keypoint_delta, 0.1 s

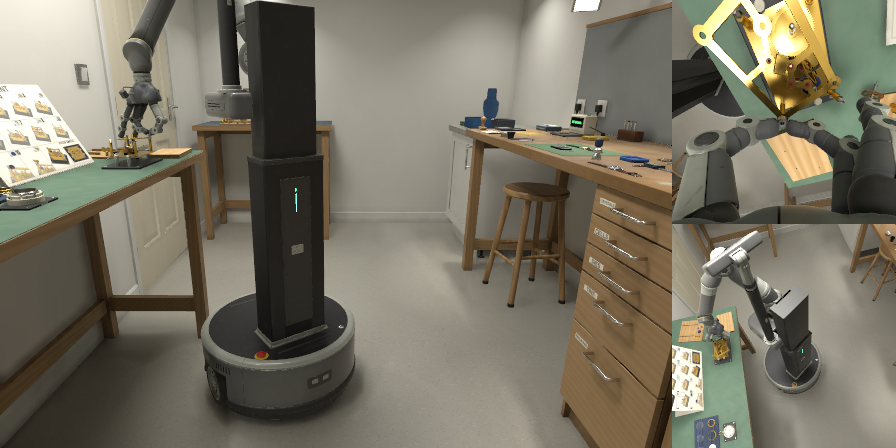R -664 151 1568, -1 100 0, -92 -1 40, 8, tips 0 -18 158, 30 102 173, 0 12 160, -30 101 173. Base. Camera 1130, 0 30 96, 100 0 0

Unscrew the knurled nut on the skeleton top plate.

R501501498494500510505500488t500502498i500498501m500495498r500499500 B500500500
